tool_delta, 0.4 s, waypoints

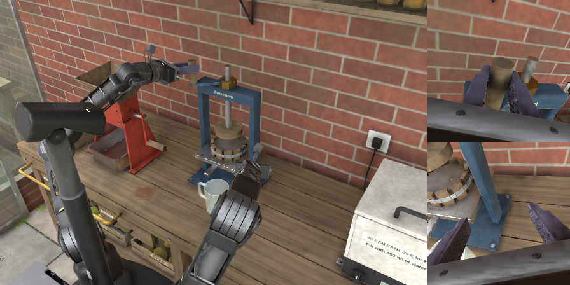R 118 917 1117, 18 57 80, 98 -1 -21, 87. L -101 619 1347, 76 20 61, 63 0 -78, 28. Camera 2038, -2 58 81, 100 4 0

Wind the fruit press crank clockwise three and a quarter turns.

R500500501500500500500 L515445581504519500472
